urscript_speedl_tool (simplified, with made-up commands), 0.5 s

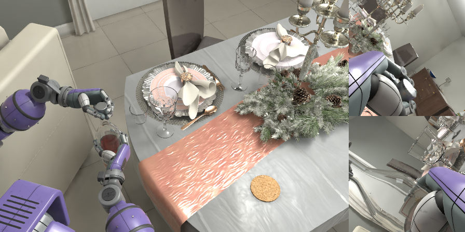R -235 874 639, -65 1 76, 76 2 65, 51, tips 14 13 123, 20 80 124, 4 79 124, -14 81 122. L -206 721 606, 56 6 -82, -83 0 -57, 0, tips 16 -38 121, 26 -55 123, 5 -50 122, -11 -44 57. Camera 1785, -1 77 64, 100 1 0

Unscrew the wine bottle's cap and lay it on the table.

right: speedl(in_tool([0.001, 0.000, -0.001, 0.00, 0.00, 0.00]), a=5)
right: rq_move(158)
right: set_thumb([0.000, 0.000, 0.000])
right: set_index([0.000, 0.000, 0.000])
right: set_middle([0.000, 0.000, 0.000])
right: set_ring([0.000, 0.000, 0.000])
left: speedl(in_tool([0.000, 0.000, 0.000, 0.00, 0.00, 0.00]), a=5)
left: rq_move(255)
left: set_thumb([0.000, 0.000, 0.000])
left: set_index([0.000, 0.003, -0.002])
left: set_middle([0.000, 0.000, 0.000])
left: set_ring([0.000, 0.000, 0.000])
